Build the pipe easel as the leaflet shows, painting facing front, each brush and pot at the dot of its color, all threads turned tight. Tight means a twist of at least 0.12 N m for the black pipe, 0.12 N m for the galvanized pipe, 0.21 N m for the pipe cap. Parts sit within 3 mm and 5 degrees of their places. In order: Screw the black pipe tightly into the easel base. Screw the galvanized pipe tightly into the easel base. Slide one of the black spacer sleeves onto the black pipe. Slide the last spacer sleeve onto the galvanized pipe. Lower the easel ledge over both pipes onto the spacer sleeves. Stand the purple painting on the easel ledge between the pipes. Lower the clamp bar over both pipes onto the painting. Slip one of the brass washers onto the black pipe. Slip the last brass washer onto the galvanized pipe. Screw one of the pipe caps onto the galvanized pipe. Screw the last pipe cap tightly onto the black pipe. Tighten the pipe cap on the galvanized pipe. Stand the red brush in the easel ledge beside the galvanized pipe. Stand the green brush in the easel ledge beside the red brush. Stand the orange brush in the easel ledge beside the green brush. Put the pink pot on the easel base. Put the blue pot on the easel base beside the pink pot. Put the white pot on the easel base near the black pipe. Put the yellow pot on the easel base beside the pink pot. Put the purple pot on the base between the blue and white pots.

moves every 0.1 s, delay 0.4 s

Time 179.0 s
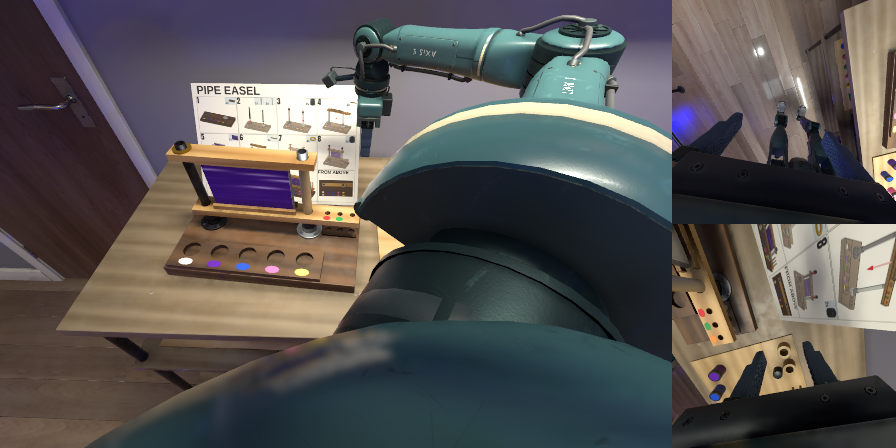C548 R517605399499600500513500599051e571540344 L401569242501600499556500583110e387528170 E444548

R553514472499520500500
R552513470499518500500
R552514468499516499500e518489465
R552515468500511499500e516494466
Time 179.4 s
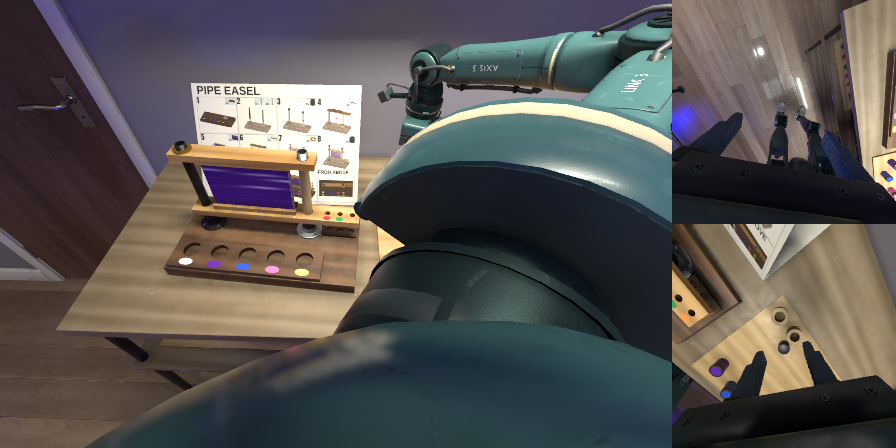C548 R543613390499600501545500589051e585534331 L401569242501600499556500583110e387528170 E444548

R550515469500507500500e514497467
R551516469e512498468
R550516470e510501470
R548517470e508503473
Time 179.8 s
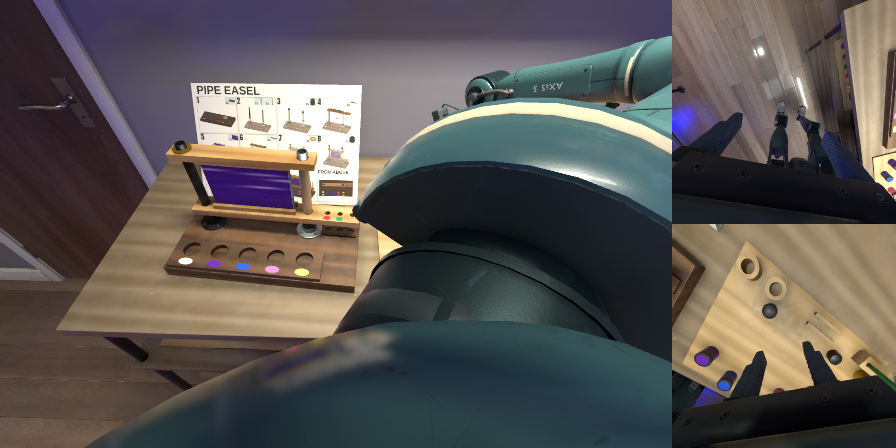C548 R566619377500600500568500573051e594528316 L401569242501600499556500583110e387528170 E444548

R544518473e503497485
R537517478e499492497
R528514483e500498499
R518513489e501503498
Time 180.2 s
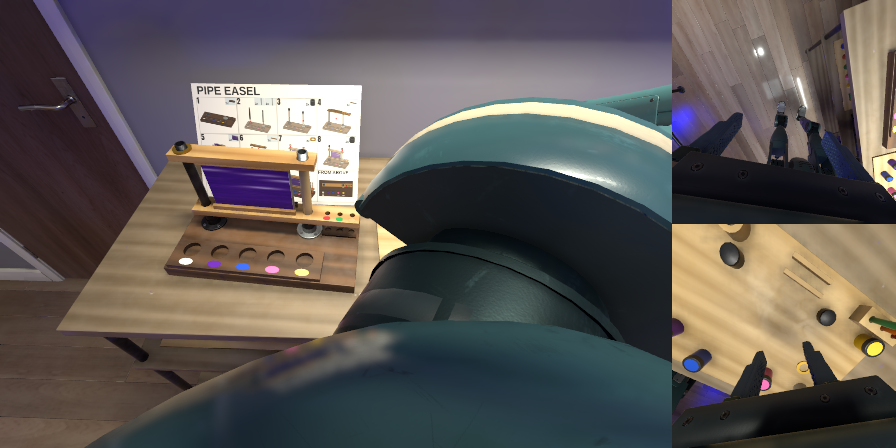C548 R589626363500600500573500569051e599528301 L401569242501600499556500583110e387528170 E444548

R510510494
R503506498
hold
R500500500
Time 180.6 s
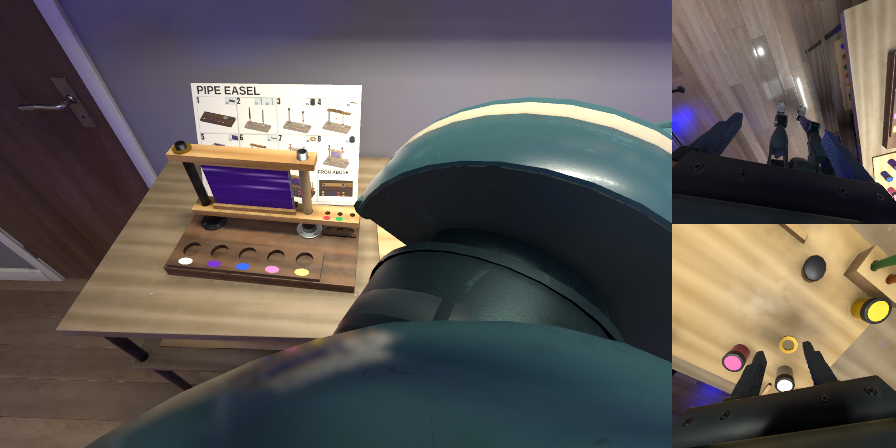C548 R605634353500600500572501569051e600527297 L401569242501600499556500583110e387528170 E444548

hold
hold
hold
hold
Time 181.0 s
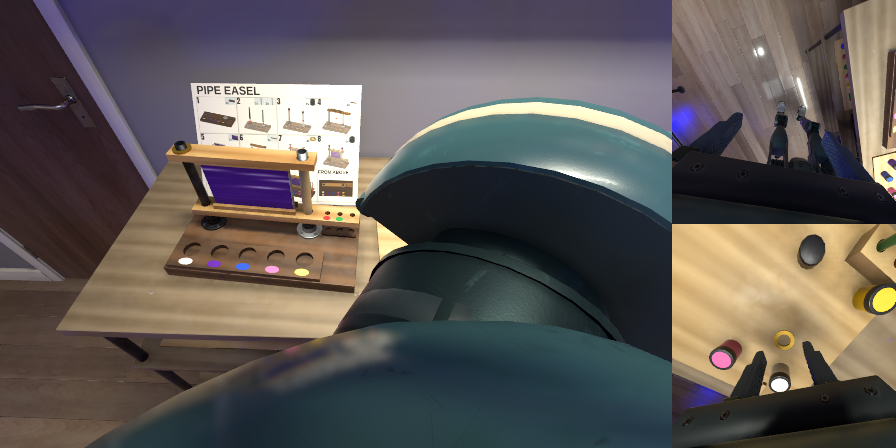C548 R608636351500600500572500569051e600528297 L401569242501600499556500583110e387528170 E444548

R500508500
R500517499500501500500
R500522500
R500522500
R500517500
R500511500
R500506500
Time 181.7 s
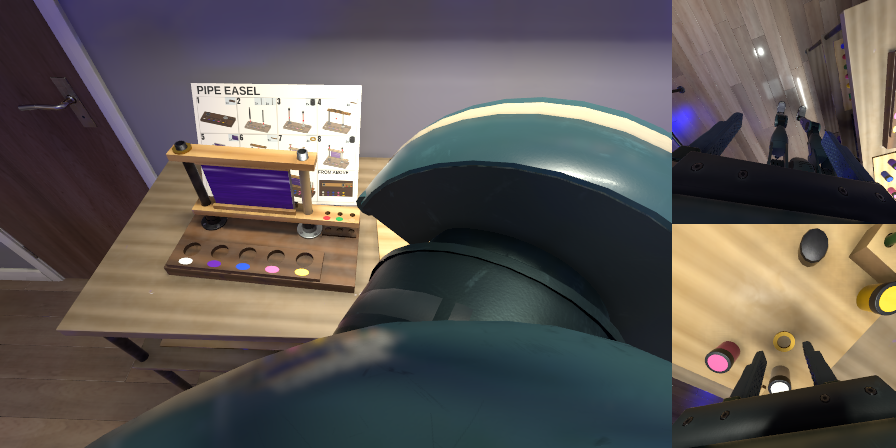C548 R608640351500600499573500569051e600530299 L401569242501600499556500583110e387528170 E444548

R500502500
hold
hold
R500500500500500500460
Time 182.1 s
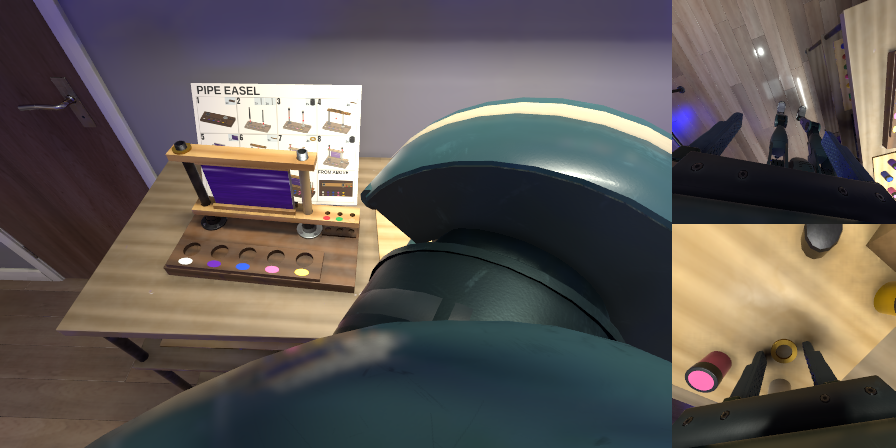C548 R608648351500600500573500568051e600535302 L401569242501600499556500583110e387528170 E444548

R500500500500500500460
R500500500500500500460
R500500500500500500460
hold
hold
